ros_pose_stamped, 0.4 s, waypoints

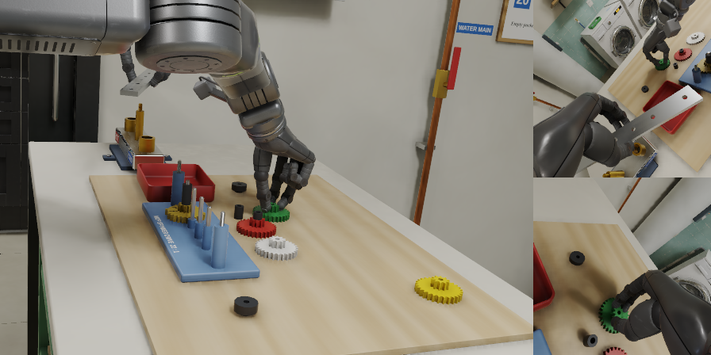R 587 78 34, 0 1 -100, 87 49 0, 10, tips 14 31 125, 24 55 126, 6 58 125, -10 43 56, -22 42 51. L 424 322 182, 0 0 -100, -94 35 0, 23, tips 15 -28 124, 24 -65 126, 6 -66 125, -10 -43 56, -22 -42 51. Base. Camera 194 -827 355, 37 89 -28, 93 -36 10
right_pose: {position: {x: 0.5873, y: 0.0779, z: 0.0335}, orientation: {x: -0.504, y: -0.864, z: -0.002, w: 0.002}}
right_gripper: {position: 0.0105}
right_thumb: {thumb_x: 0.0140, thumb_y: 0.0311, thumb_z: 0.1247}
right_index: {index_x: 0.0242, index_y: 0.0552, index_z: 0.1264}
right_middle: {middle_x: 0.0060, middle_y: 0.0579, middle_z: 0.1250}
right_ring: {ring_x: -0.0101, ring_y: 0.0434, ring_z: 0.0557}
right_little: {little_x: -0.0218, little_y: 0.0421, little_z: 0.0507}
left_pose: {position: {x: 0.4240, y: 0.3221, z: 0.1817}, orientation: {x: 0.571, y: -0.821, z: 0.000, w: 0.000}}
left_gripper: {position: 0.0226}
left_thumb: {thumb_x: 0.0151, thumb_y: -0.0276, thumb_z: 0.1242}
left_index: {index_x: 0.0238, index_y: -0.0650, index_z: 0.1255}
left_middle: {middle_x: 0.0058, middle_y: -0.0655, middle_z: 0.1246}
left_ring: {ring_x: -0.0104, ring_y: -0.0432, ring_z: 0.0557}
left_little: {little_x: -0.0221, little_y: -0.0417, little_z: 0.0507}
base: {forward: 0.0000, left: 0.0000, turn_left: 0.000}

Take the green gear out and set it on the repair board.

right_pose: {position: {x: 0.5873, y: 0.0781, z: 0.0392}, orientation: {x: -0.504, y: -0.864, z: -0.001, w: 0.002}}
right_gripper: {position: 0.0180}
right_thumb: {thumb_x: 0.0143, thumb_y: 0.0265, thumb_z: 0.1248}
right_index: {index_x: 0.0244, index_y: 0.0611, index_z: 0.1265}
right_middle: {middle_x: 0.0059, middle_y: 0.0634, middle_z: 0.1252}
right_ring: {ring_x: -0.0102, ring_y: 0.0431, ring_z: 0.0558}
right_little: {little_x: -0.0214, little_y: 0.0417, little_z: 0.0513}
left_pose: {position: {x: 0.4241, y: 0.3219, z: 0.1823}, orientation: {x: 0.571, y: -0.821, z: 0.000, w: 0.000}}
left_gripper: {position: 0.0076}
left_thumb: {thumb_x: 0.0171, thumb_y: -0.0477, thumb_z: 0.1181}
left_index: {index_x: 0.0218, index_y: -0.0531, index_z: 0.1217}
left_middle: {middle_x: 0.0061, middle_y: -0.0566, middle_z: 0.1215}
left_ring: {ring_x: -0.0107, ring_y: -0.0435, ring_z: 0.0555}
left_little: {little_x: -0.0216, little_y: -0.0417, little_z: 0.0507}
base: {forward: 0.0000, left: 0.0001, turn_left: 0.000}
